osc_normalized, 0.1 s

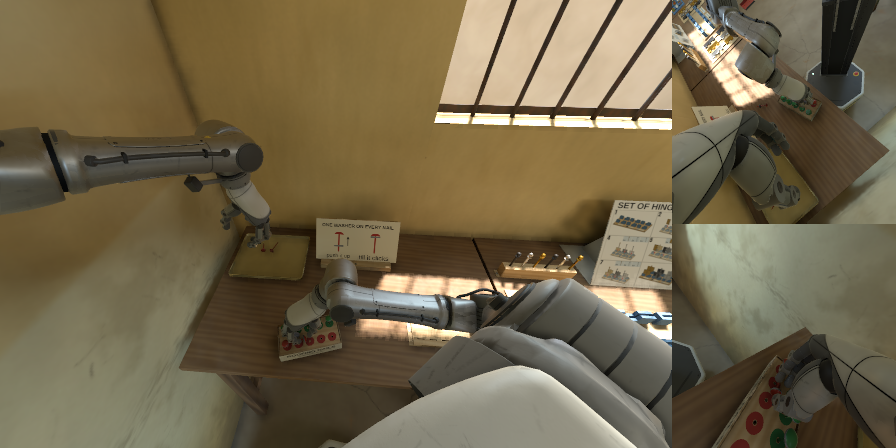R 422 -147 895, 0 0 -100, 30 95 1, 18, tips 16 36 133, 25 69 135, 7 70 135, -11 43 70. L 623 -102 1154, 38 38 -85, 61 58 53, 55, tips 13 -15 134, 25 -86 136, 7 -86 135, -11 -44 71. Base. Head -34 43. Camera 124 -49 1602, 60 -41 -68, -57 -82 0

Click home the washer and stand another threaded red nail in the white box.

[0.000, 0.001, -0.020, 0.000, 0.000, 0.000, 0.59, 0.000, 0.000, 0.000, 0.000, 0.000, 0.000, 0.000, -0.006, -0.001, 0.000, 0.000, 0.000, 0.000, 0.000, 0.000, 0.000, 0.000, 0.000, -0.05, 0.000, 0.000, 0.000, 0.000, 0.000, 0.000, 0.000, 0.000, 0.000, 0.000, 0.000, 0.000, 0.000, 0.000, 0.000, 0.000, 0.000]
